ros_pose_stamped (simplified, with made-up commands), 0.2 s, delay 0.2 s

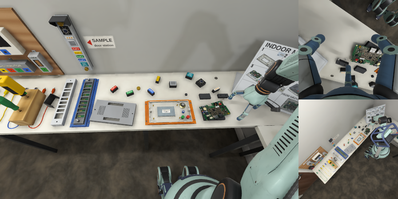R 359 -274 75, -2 -1 -100, 0 100 -1, 124, tips 0 -70 146, 61 35 147, -60 35 147. Base. Camera 42 209 682, 52 -1 -85, -1 -100 0
pose: {position: {x: 0.3593, y: -0.2735, z: 0.0750}, orientation: {x: 0.001, y: -1.000, z: 0.006, w: 0.012}}
gripper: {position: 0.1242}
thumb: {thumb_x: 0.0000, thumb_y: -0.0704, thumb_z: 0.1464}
index: {index_x: 0.0606, index_y: 0.0349, index_z: 0.1465}
middle: {middle_x: -0.0605, middle_y: 0.0352, middle_z: 0.1468}
base: {forward: 0.0000, left: 0.0000, turn_left: 0.000}

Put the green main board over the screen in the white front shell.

pose: {position: {x: 0.3702, y: -0.1907, z: 0.0695}, orientation: {x: 0.118, y: -0.993, z: 0.002, w: 0.020}}
thumb: {thumb_x: 0.0000, thumb_y: -0.0698, thumb_z: 0.1461}
index: {index_x: 0.0610, index_y: 0.0350, index_z: 0.1464}
middle: {middle_x: -0.0608, middle_y: 0.0355, middle_z: 0.1467}
base: {forward: 0.0000, left: 0.0002, turn_left: 0.000}
